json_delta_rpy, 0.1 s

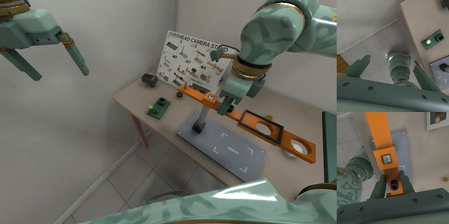R 350 -229 202, -1 0 -100, 65 -76 0, 33. L 472 218 300, 0 0 -100, 0 -100 0, 110. Base. Camera 159 -14 471, 60 -11 -79, -19 -98 0

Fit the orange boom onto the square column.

{"right": {"position": {"x": 0.1, "y": 0.0, "z": 1.0}, "grip": 0.53}}
